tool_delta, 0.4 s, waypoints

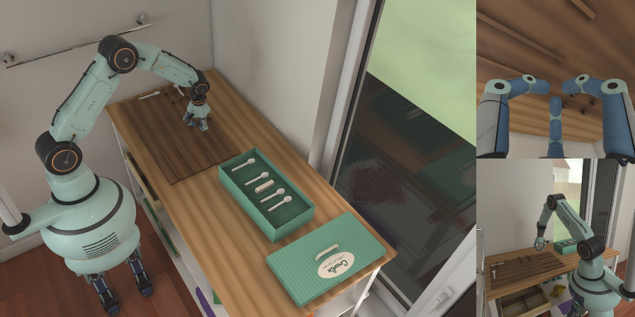R -176 1177 1284, -7 99 11, -54 -14 83, 18, tips 0 -17 133, 15 9 133, -15 8 133. Base. Camera 1274, 0 73 68, 100 0 0

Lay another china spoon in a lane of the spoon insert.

R522641535490500502499t500500500i500500500m500500500 B500500500
